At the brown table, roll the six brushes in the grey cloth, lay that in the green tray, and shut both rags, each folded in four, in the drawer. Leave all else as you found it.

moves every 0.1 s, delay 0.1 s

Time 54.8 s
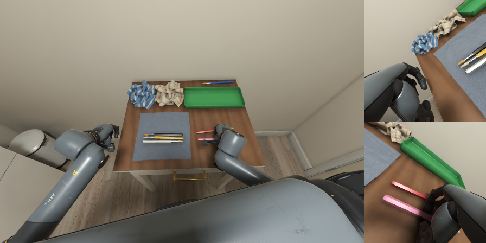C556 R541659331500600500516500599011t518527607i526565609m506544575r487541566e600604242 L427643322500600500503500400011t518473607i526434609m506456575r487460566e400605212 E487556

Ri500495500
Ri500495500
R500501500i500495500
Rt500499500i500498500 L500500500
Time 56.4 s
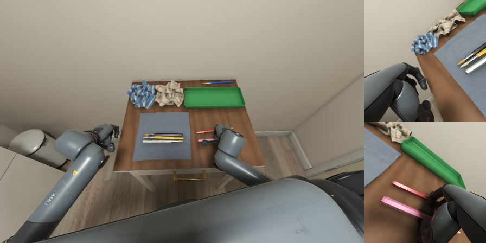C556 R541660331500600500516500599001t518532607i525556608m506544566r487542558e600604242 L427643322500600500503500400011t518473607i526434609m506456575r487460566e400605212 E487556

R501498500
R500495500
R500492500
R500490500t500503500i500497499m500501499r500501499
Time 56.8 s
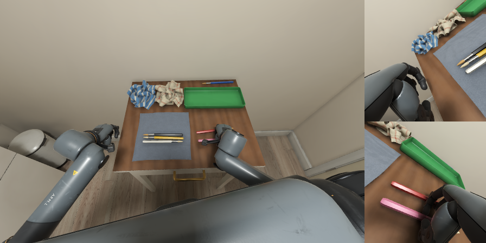C556 R541658331501600500516500599000t518533607i525556608m506544566r487542558e600604242 L427643322500600500503500400011t518473607i526434609m506456575r487460566e400605212 E487556

R500490500
R500490500
R500491500t500504499i500496499
R500492500
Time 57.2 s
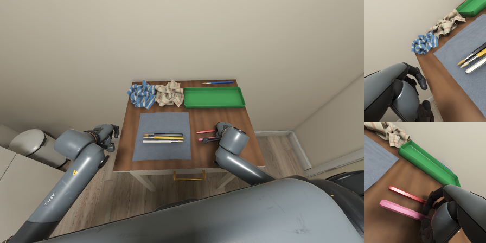C556 R541654331501600500516500599001t517533607i525556609m506545565r486543558e601604242 L427643322500600500503500400011t518473607i526434609m506456575r487460566e400605212 E487556

R500493500
R500495500
hold
R500499500
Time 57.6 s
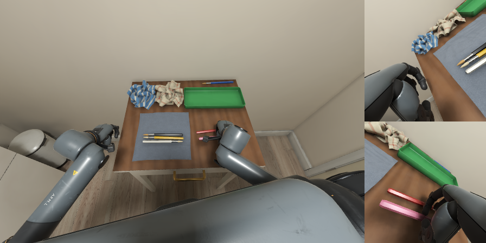C556 R541651331501600500516500599000t517533607i525556610m506545565r486543558e601604242 L427643322500600500503500400011t518473607i526434609m506456575r487460566e400605212 E487556

hold
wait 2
R496500500i500495497
R492500500
R487499500
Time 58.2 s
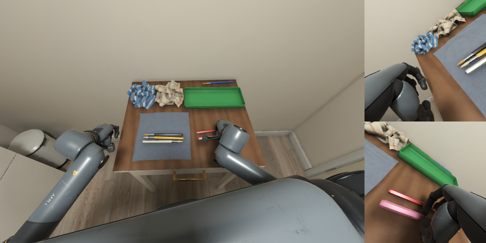C556 R540651331501600500516500599000t517533607i525555610m506545565r486543558e601604243 L427643322500600500503500400011t518473607i526434609m506456575r487460566e400605212 E487556

R482499500500501500500
R477499500
R473499499500501501500e484513513
R470498500e482513514
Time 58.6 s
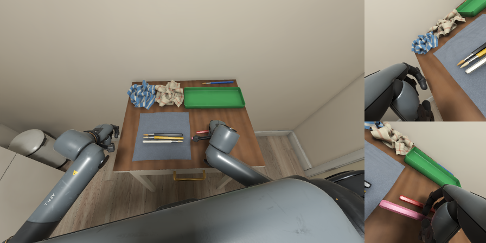C556 R531651331501600500517500599000t517533608i525555609m506545565r486543558e596608246 L427643322500600500503500400011t518473607i526434609m506456575r487460566e400605212 E487556

R470498500500501500500e478514514
R469499500500501500500e476513514
R469499499500501500500e476512514
R469498499500502500500
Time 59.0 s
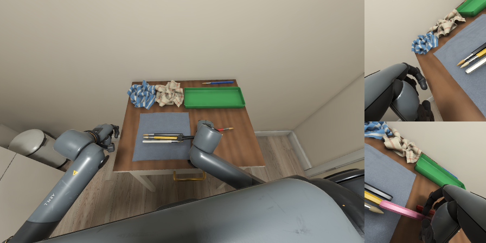C556 R520650331500600500518500598000t517533608i525555609m506545565r486543558e587614252 L427643322500600500503500400011t518473607i526434609m506456575r487460566e400605212 E487556

R469498500
R469499500500501501500
R469499500
R469498500500501500500
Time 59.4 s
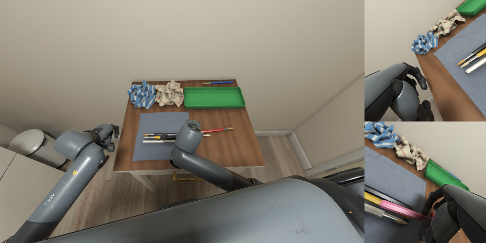C556 R504649330500600500521500598000t517533608i525555609m506545565r486543558e575619257 L427643322500600500503500400011t518473607i526434609m506456575r487460566e400605212 E487556

R469498500500501500500
R469499499e475503512
R469499499500501501500e475501512
R470499500500502501500e474501511
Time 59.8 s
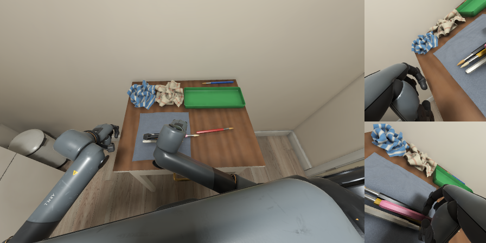C556 R492649330500600500522500598000t517533608i525555609m506545565r486543558e564621262 L427643322500600500503500400011t518473607i526434609m506456575r487460566e400605212 E487556

R471500500
R475505499
R481509499
R487511500
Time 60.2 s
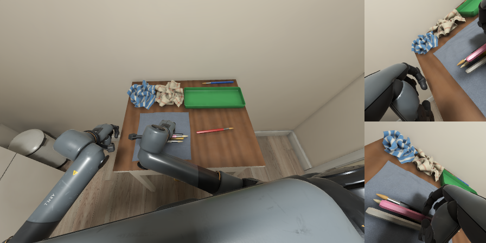C556 R480649330500600500524500597000t517533608i525555609m506545565r486543558e553621266 L428643322500600500503500400011t518473607i526434609m506456575r487460566e400605212 E487556

R491510500
R494508500
R496505500
hold
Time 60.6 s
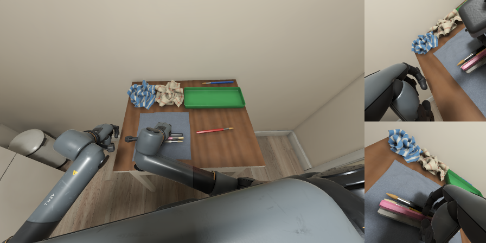C556 R475654330499600500523500597000t517533608i525555609m506545565r486543558e550621266 L427643322500600500503500400011t518473607i526434609m506456575r487460566e400605212 E487556

hold
hold
Rt501502499i500497498
Rt501500500i500499500
Rt500499500i500501500
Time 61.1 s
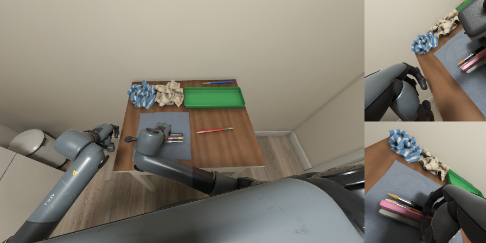C556 R475654330499600500523500597000t517533608i525555609m506545565r486543558e550621266 L427643322500600500503500400011t518473607i526434609m506456575r487460566e400605212 E487556

Rt500498500i500502500
Rt499497500i500503500
Rt500497500i501503500
Rt500493501i501509500m500499504r500499504
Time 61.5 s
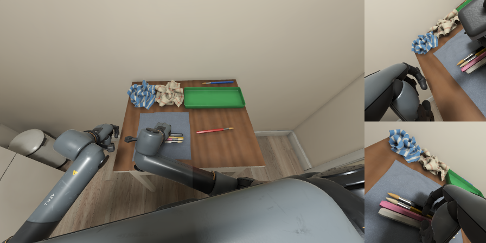C556 R475654330499600500523500597004t517531608i525558610m506545565r486543558e550621266 L427643322500600500503500400011t518473607i526434609m506456575r487460566e400605212 E487556

Rt501496500m500500506r500498506
Rt500498500m500500506r500498507
Rm500500505
Rt500501500m500500504r500500503
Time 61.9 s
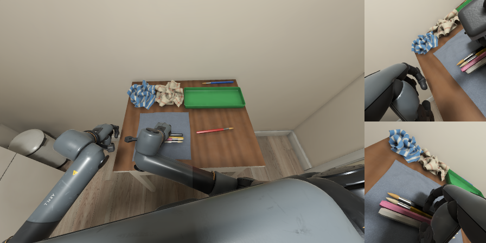C556 R475654330499600500523500597012t517526608i526566610m506544571r487540564e550621266 L427643322500600500503500400011t518473607i526434609m506456575r487460566e400605212 E487556

hold
hold
R500495500
R500490500
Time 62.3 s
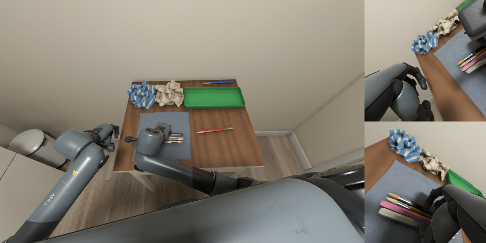C556 R475654330499600500523500597011t517527608i526566610m506544574r487540566e550621266 L427643322500600500503500400011t518473607i526434609m506456575r487460566e400605212 E487556

R502484500
R506482501
R516487503499499499500
R527494506499498499500e522500500
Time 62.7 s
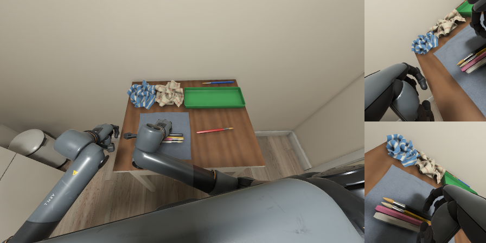C556 R477647330499600500523500597011t517527608i526566610m506544574r487540566e550621266 L427643322500600500503500400011t518473607i526434609m506456575r487460566e400605212 E487556

R533498507500498500500
R536500507500498500500
R536501507500497500500
R535500507500497500500
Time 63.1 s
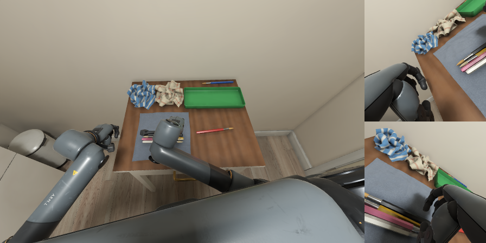C556 R491647333500600499520501598011t517527608i526566610m506544574r487540566e560621265 L427643322500600500503500400011t518473607i526434609m506456575r487460566e400605212 E487556

R535500507500498499500e530495493
R536501507500498499500e531493493
R536501507500497500500e530492491
R536501507500497500500e528491490
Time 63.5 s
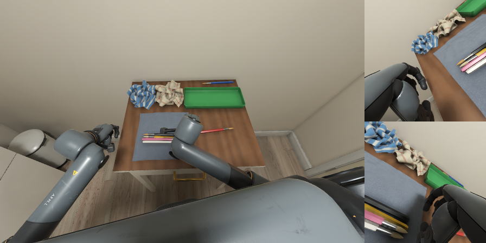C556 R507647336500600499516501599011t517527608i526566610m506544574r487540566e574619261 L427643322500600500503500400011t518473607i526434609m506456575r487460566e400605212 E487556

R535500507500498500500e527490490
R535500507500498500500e526489490
R536501507500498499500e526488490
R535501507501498499500
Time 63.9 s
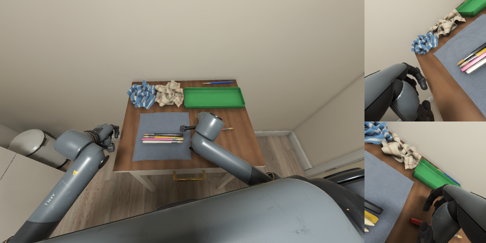C556 R522648340500600499512501599011t517527608i526566610m506544574r487540566e586614257 L427644322500600500503500400011t518473607i526434609m506456575r487460566e400605212 E487556

R532503506501498500500
R527505504500498500500
R520509503
R513512502
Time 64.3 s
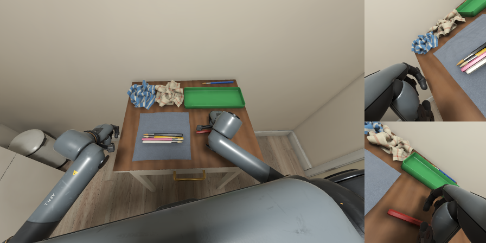C556 R535649342500600500509500600011t517527608i526566610m506544574r487540566e595609252 L427644322500600500503500400011t518473607i526434609m506456575r487460566e400605212 E487556

R508510500
R505507500
R503504500
hold
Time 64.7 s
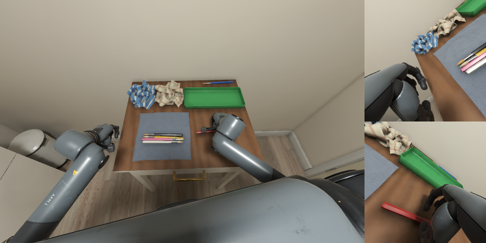C556 R539653342500600500509500600011t517527608i526566610m506544574r487540566e597608250 L427644322500600500503500400011t518473607i526434609m506456575r487460566e400605212 E487556

hold
hold
R499502500
R499504501
R499507501500499500500
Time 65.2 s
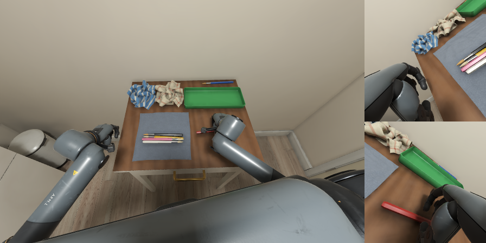C556 R539654342500600500509500600011t517527608i526566610m506544574r487540566e597608250 L427644322500600500503500400011t518473607i526434609m506456575r487460566e400605212 E487556

R499509500
R500509500
R500507500
R500505500
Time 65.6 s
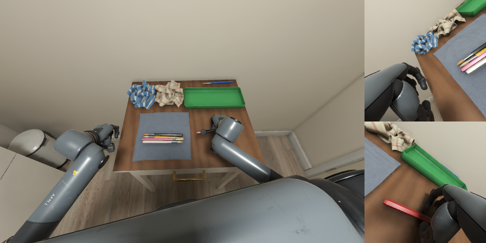C556 R538658343500600500508500600011t517527608i526566610m506544574r487540566e596608250 L427644322500600500503500400011t518473607i526434609m506456575r487460566e400605212 E487556

R500503500
R500502500
hold
hold
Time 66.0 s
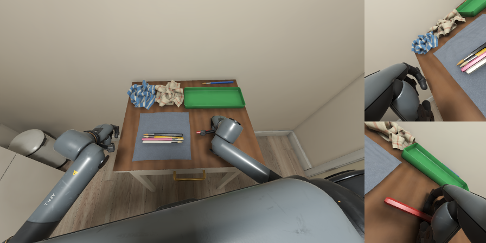C556 R538659343500600500508500600011t517527608i526566610m506544574r487540566e596608250 L427644322500600500503500400011t518473607i526434609m506456575r487460566e400605212 E487556

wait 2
R500500500
R500501500
R500502500
Ri500499500
R500502500
Rt500504500i499495500
hold
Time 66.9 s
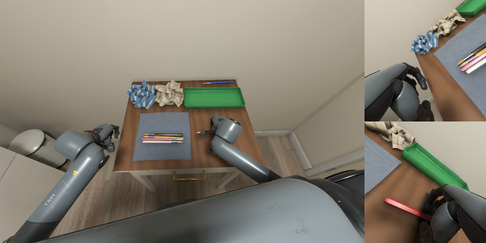C556 R538659343500600500508500600011t517527608i526566609m506544574r487540566e596609250 L427644322500600500503500400011t518473607i526434609m506456575r487460566e400605212 E487556

Ri500495500
Rt500502500i500495500
Ri500495500
Rt500502500i500495500
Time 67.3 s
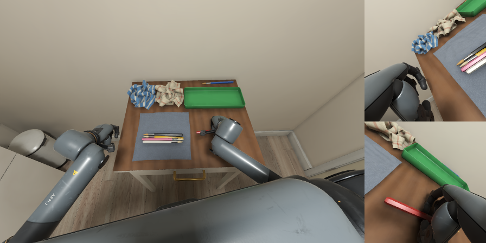C556 R538659343500600500508500600004t517531608i525559609m506544574r487540566e596609250 L427644322500600500503500400011t518473607i526434609m506456575r487460566e400605212 E487556

Rt500499500i500499500
Rt500501499i500498499m500500498r500500499
R501501499t501502498i500498498m500500497r500500497
Rt501504499i500496499m500500497
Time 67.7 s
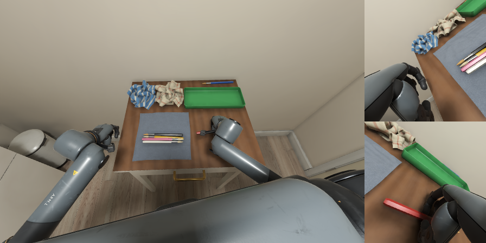C556 R538659343500600500508500600003t517531607i525557609m506544573r487541566e596609250 L427644322500600500503500400011t518473607i526434609m506456575r487460566e400605212 E487556

R500501500m500500497r500500497
Rm500500497r500500497
Rt500504499i500497498m500500497r500500497
Rm500500497r500500497
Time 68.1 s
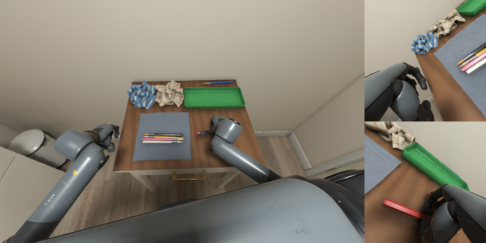C556 R538659343500600500508500600002t517532607i525556609m506544570r487541562e596609250 L427643322500600500503500400011t518473607i526434609m506456575r487460566e400605212 E487556

Rm500500497r500501498
hold
hold
R500499500i500497499m500500499r500501499
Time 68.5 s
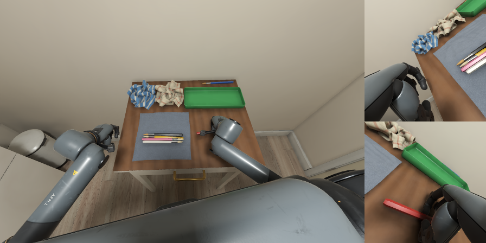C556 R538659343500600500508500600002t517532607i525556608m506544566r487541559e596609250 L427644322500600500503500400011t518473607i526434609m506456575r487460566e400605212 E487556

R500497500
R500495500
R500492500
R500490500t501504499i500496498
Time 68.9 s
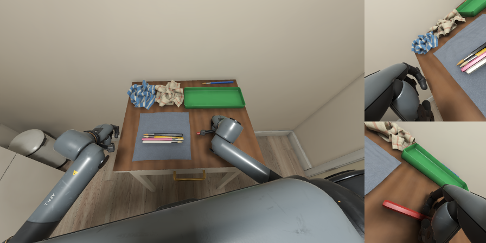C556 R538658343500600500508500600000t517533607i525556609m506544565r487542558e596608250 L427644322500600500503500400011t518473607i526434609m506456575r487460566e400605212 E487556

R500490500
R500490500
R500491500
R500492500
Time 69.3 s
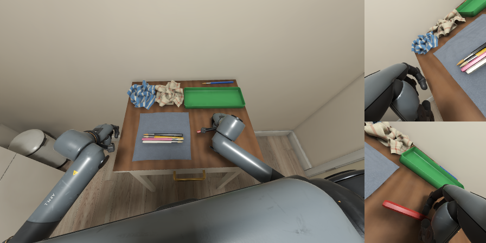C556 R538654343500600500508500600000t517533607i525556609m506544565r487542558e596608250 L427644322500600500503500400011t518473607i526434609m506456575r487460566e400605212 E487556

R500493500
R500495501
hold
R500499500
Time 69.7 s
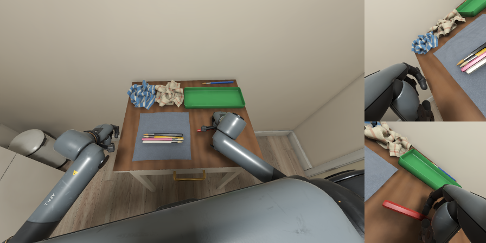C556 R538651343500600500508500600000t517533607i525556609m506544565r487542558e596608250 L427644322500600500503500400011t518473607i526434609m506456575r487460566e400605212 E487556

hold
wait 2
R497500499
R492499499500501500500
R486499498
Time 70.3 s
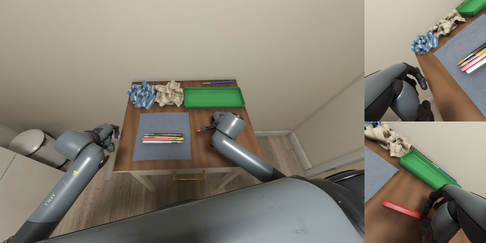C556 R537651342500600500508500600000t517533607i525556609m506544565r487542558e596608251 L427643322500600500503500400011t518473607i526434609m506456575r487460566e400605212 E487556

R481499497500501501500
R476499497500502500500
R470498496500502500500
R468498495500502500500e481511512
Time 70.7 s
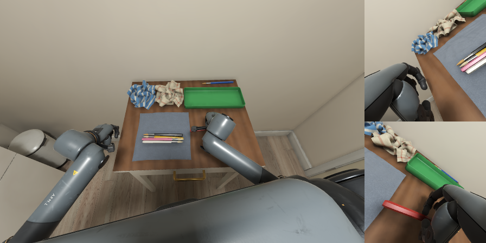C556 R528650341500600500511500599000t517533607i525556609m506544565r487542558e591612253 L427643322500600500503500400011t518473607i526434609m506456575r487460566e400605212 E487556

R467498496500502500500
R467498496500502500500
R466497495500502501500
R467498495500502501500
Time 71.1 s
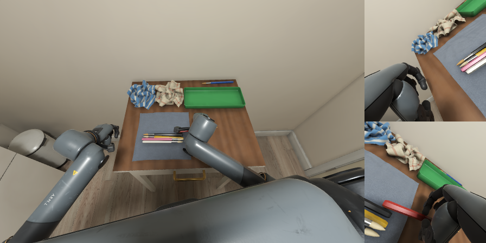C556 R514649339500600500514500599000t517533607i525556609m506544565r487542558e581616258 L427643322500600500503500400011t518473607i526434609m506456575r487460566e400605212 E487556

R467498495500502500500
R467498495500502500500
R467498495500502500500e474504512
R467498496500502500500
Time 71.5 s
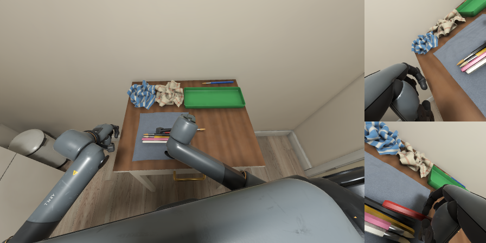C556 R499648337500600500517500599000t517533607i525556609m506544565r487542558e570620262 L427643322500600500503500400011t518473607i526434609m506456575r487460566e400605212 E487556

R467498496500502500500
R467498495500502501500e479499518
R468499495500502501500e482497521
R474504497e482497513
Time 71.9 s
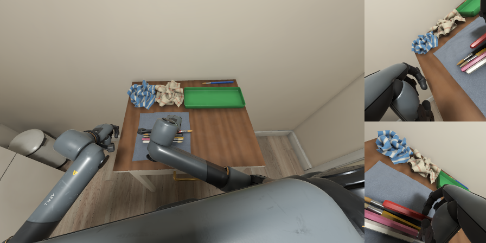C556 R485647335500600501520500598000t517533607i525556609m506544565r487542558e559620268 L428643322500600500503500400011t518473607i526434609m506456575r487460566e400605212 E487556

R480509498
R485511499
R490511500
R493508500
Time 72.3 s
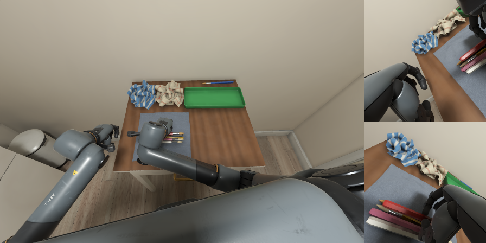C556 R476652334500600500521500598000t517533607i525556609m506544565r487542558e552620271 L427643322500600500503500400011t518473607i526434609m506456575r487460566e400605212 E487556

R496505500500500500500
hold
hold
hold
Rt501502500i500498499
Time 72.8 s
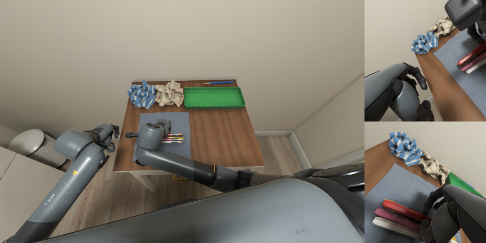C556 R475653334500600500521500598000t517533607i525556609m506544565r487542558e551620272 L427643322500600500503500400011t518473607i526434609m506456575r487460566e400605212 E487556

Rt501500500i500499500
Rt500499500i500501500
Rt499498500i500502500
Rt499497500i500503500
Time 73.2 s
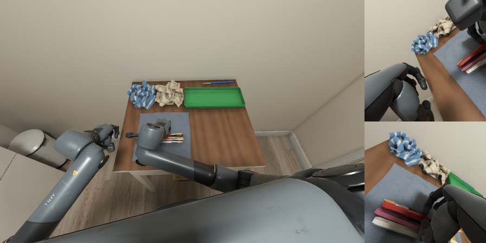C556 R475653334500600500521500598001t517533608i525556609m506544565r487542558e551620271 L427643322500600500503500400011t518473607i526434609m506456575r487460566e400605212 E487556

Rt500497500i500504500m500500501
Rt501495500i501507500m500499505r500499504
Rt501498500m500500506r500498506
Rt500499500m500500506r500498506
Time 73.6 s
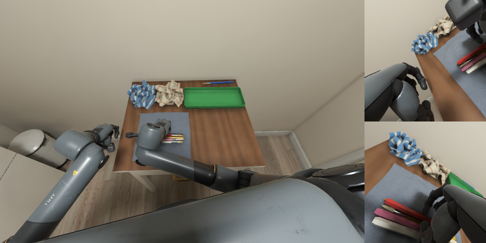C556 R475653334500600500521500598008t517528607i525562609m506544568r487541561e551620271 L427643322500600500503500400011t518473607i526434609m506456575r487460566e400605212 E487556

Rm500500505r500499504
hold
Rr500500502
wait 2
R500495500
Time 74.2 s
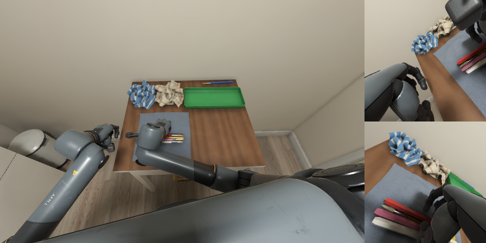C556 R475653334500600500521500598009t517528607i526565609m506544574r487540567e551620271 L427643322500600500503500400011t518473607i526434609m506456575r487460566e400605212 E487556

R500489500
R501482501
R503478503
R510481510t501502500i500497499m500500499r500500499
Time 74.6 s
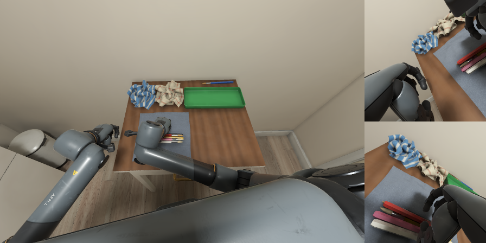C556 R475650334500600500521500598010t517528607i526565609m506544574r487540567e550619272 L427643322500600500503500400011t518473607i526434609m506456575r487460566e400605212 E487556

R517487517t500502500i500499500m500500501r500501500
R523492523i500498499m500500499r500500499e516496514
R526495526i500501500m500500501r500500501e520494517
R527496527
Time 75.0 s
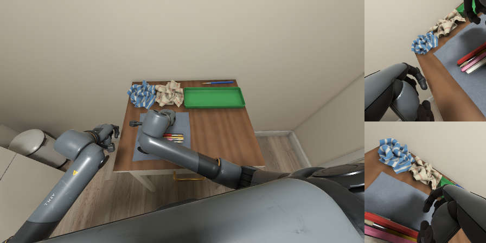C556 R482643341500600500521500598007t517530607i525563609m506544574r487540566e554618276 L428643322500600500503500400011t518473607i526434609m506456575r487460566e400605212 E487556

R527497527
R527496526
R527496526
R527496527i500499500
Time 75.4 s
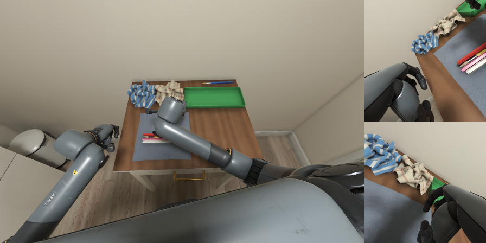C556 R493641353500600500521500598007t517530607i525564609m506544575r487540567e561616280 L427643322500600500503500400011t518473607i526434609m506456575r487460566e400605212 E487556

R527496527500499499500
R527496527e515493510
R527497526e514492510
R527497526e512493508
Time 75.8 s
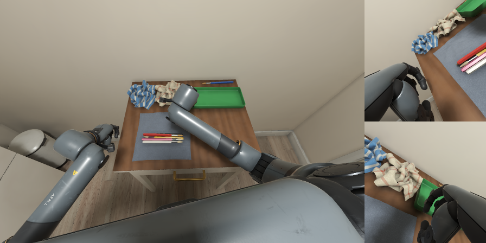C556 R505639365500600500520500598007t517530607i525563609m506544575r487540567e567614283 L427643322500600500503500400011t518473607i526434609m506456575r487460566e400605212 E487556

R526497526e511493508
R526497527
R527498527
R526500527
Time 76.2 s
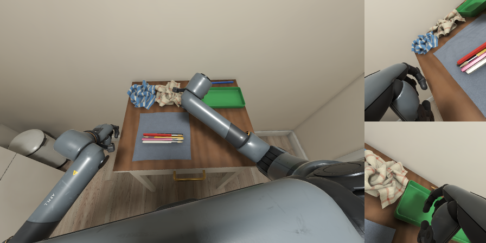C556 R517638377501600500520500598007t517530607i525563609m506544575r487540567e571611287 L427643322500600500503500400011t518473607i526434609m506456575r487460566e400605212 E487556

R526501528501499500500
R525503527
R525503527
R525503528502500500500
